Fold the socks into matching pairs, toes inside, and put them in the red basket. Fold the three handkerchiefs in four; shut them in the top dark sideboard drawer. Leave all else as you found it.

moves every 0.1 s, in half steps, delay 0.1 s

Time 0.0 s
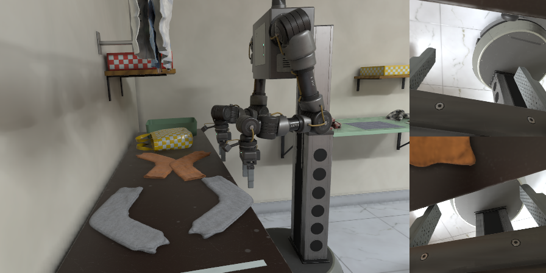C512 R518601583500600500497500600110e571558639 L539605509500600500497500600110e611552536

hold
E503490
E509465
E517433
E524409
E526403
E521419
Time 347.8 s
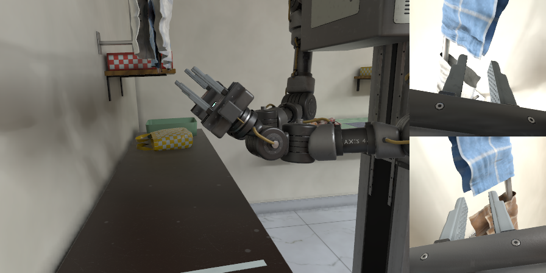C512 R482501447429431490569428509030e579533499 L490501393427433491433574492030e603535379

R468478496499500504500e463494493 L470478496
R484488498e481496495 L486488498
R496494499 L496494499
hold
hold
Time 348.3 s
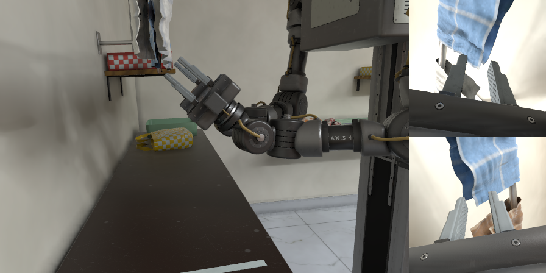C512 R478498446430429490570429510030e574532498 L486498393428432491432573492030e598534379

hold
R498498501 L498498500501500502500
R496496501 L498494500501498504500
R494492500 L496488499499498506500
R492490498 L494486500
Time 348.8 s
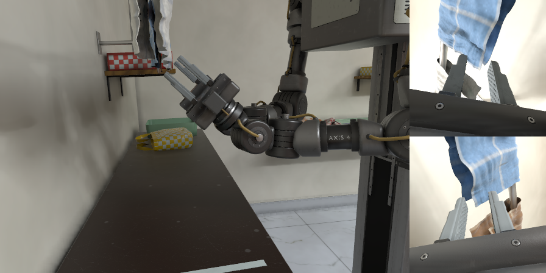C512 R477497446430429490570429510030e574532498 L485497393429430491431571491030e597534380

R490490498 L492484498
R488490497 L490486498
R488488499 L488488499
R488488499 L488488499
R490488499 L490490499
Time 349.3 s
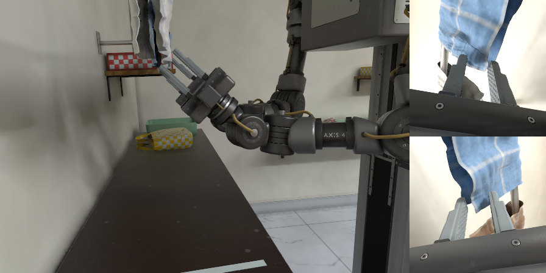C512 R475495445430429490570429510030e572532498 L483494392430429491430571491030e595534379

R492492500 L492492500
hold
hold
hold
hold
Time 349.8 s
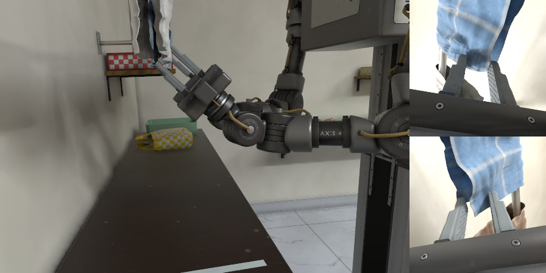C512 R474493445430429490570429510030e570531497 L482493392430430491430571491030e593533379

R500500500 L500500500
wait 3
L500502500
L498504500
L498504500
L498504500
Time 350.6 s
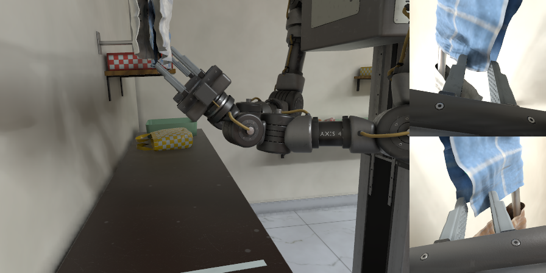C512 R474494445430429490570429510030e570531497 L481494392430430491430571491030e593533380

hold
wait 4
R500500500500500500497 L500500500500500502497
hold
hold
R500498500500500500497 L500498500500500500497
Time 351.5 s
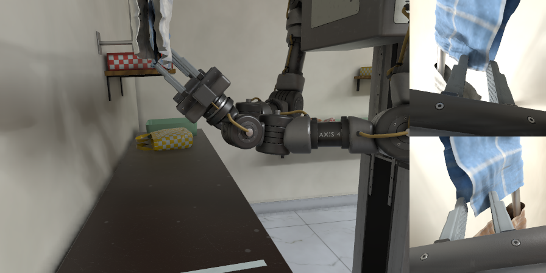C512 R474494445430429490570429510027e570531497 L481494392430429491430570491027e593533380

hold
R500500500500500500497 L500500500500500500497
hold
R500500500500500500497 L500500502500500500497
hold
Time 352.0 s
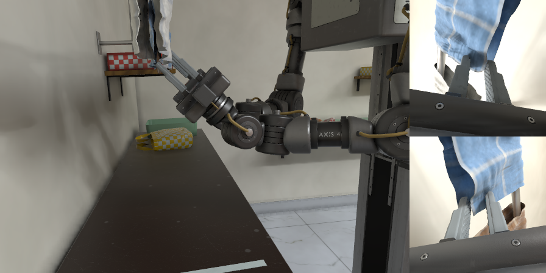C512 R473494445430429490570429510019e570531497 L481494392430429491430570491018e593533380

R502500500500500500497 L500500500500500500497
hold
R500500500500500500497 L500500500500500500497
hold
R500498500500500500497 L500500500500500500497
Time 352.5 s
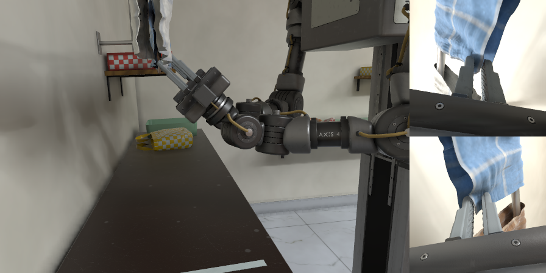C512 R474493445430429490570429510013e570531497 L481494392430429491430570491012e593533380

R500500500
R500500500500500500497
hold
R500500500500500500497
hold
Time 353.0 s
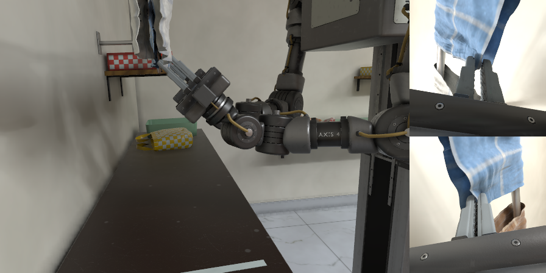C512 R473493445430429490570429510002e570531497 L481494392430429491430570491009e593533380

hold
R502500500500500500507
hold
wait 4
R500498500500500500504 L500498500500500500497
L500498500500500500497
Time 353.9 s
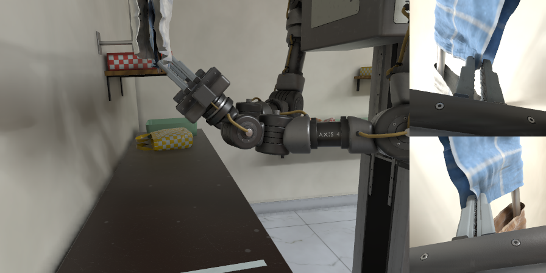C512 R474494445430429490570429510002e570531497 L481494392430429491430570491009e593533380

R500500500 L500500500500500500497
hold
hold
L502500500500500500497
hold
hold
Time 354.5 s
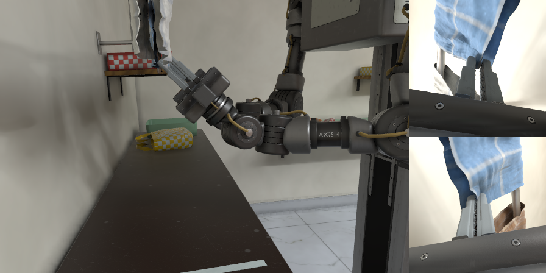C512 R474494445430429490570429510002e570531497 L481494392430429491430570491008e593533380

hold
R508500502500500498500 L508500502500500498500
R520502503500500494500 L518502502501500494500
R534506504500500492500 L532504504502500492500
R544506507501500490500 L542506506501500490500
R548508508502500490500 L546506506501500490500
